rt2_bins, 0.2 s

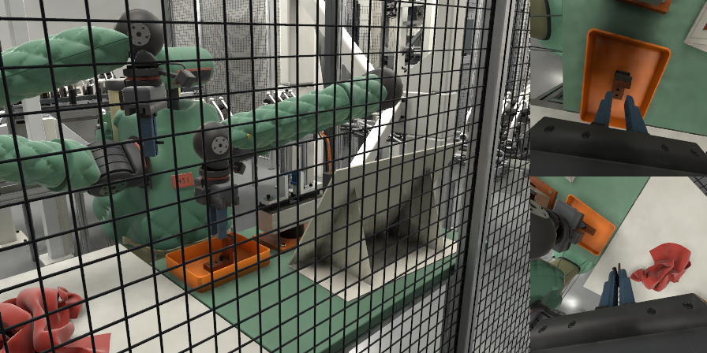R 512 -313 1130, 0 0 -100, 73 -69 0, 4. L 494 -159 911, 0 0 -100, 100 0 0, 22. Camera 1281 -689 1310, -73 63 -28, 66 75 -2

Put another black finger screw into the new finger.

0 128 128 128 128 128 128 254 128 128 115 128 128 131 205
